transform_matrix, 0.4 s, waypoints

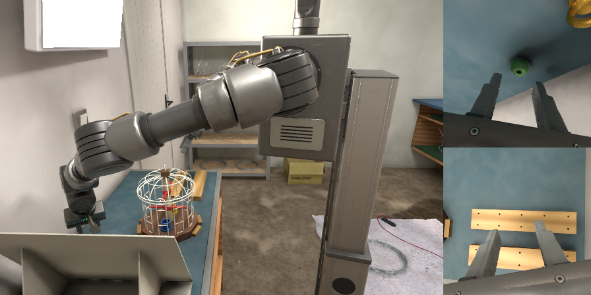R 548 -276 1020, 42 24 -87, 49 -87 0, 44. L 691 180 879, 34 -35 -87, 71 71 0, 41. Base. Camera 23 800 1451, 29 -90 -34, -95 -30 -1
right matrix: 0.763 0.489 0.423 0.548 0.428 -0.872 0.237 -0.276 0.485 0.000 -0.875 1.020; gripper: 0.044
left matrix: -0.619 0.708 0.341 0.691 0.617 0.706 -0.347 0.180 -0.486 -0.005 -0.874 0.879; gripper: 0.041
base: 0.000 0.000 0.000

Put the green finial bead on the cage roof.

right matrix: 0.763 0.489 0.422 0.548 0.428 -0.872 0.237 -0.276 0.484 0.000 -0.875 1.020
left matrix: -0.617 0.709 0.341 0.691 0.622 0.706 -0.340 0.179 -0.482 0.003 -0.876 0.853
